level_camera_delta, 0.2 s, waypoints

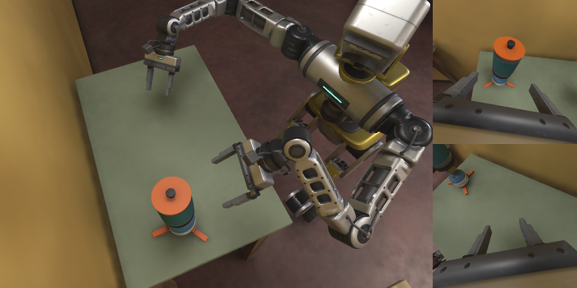R -200 785 662, -22 76 -60, -94 0 35, 60. L 15 683 280, -76 63 -16, -22 -1 97, 110. Base. Camera 961, 0 87 49, 100 0 0

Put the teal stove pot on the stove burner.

done
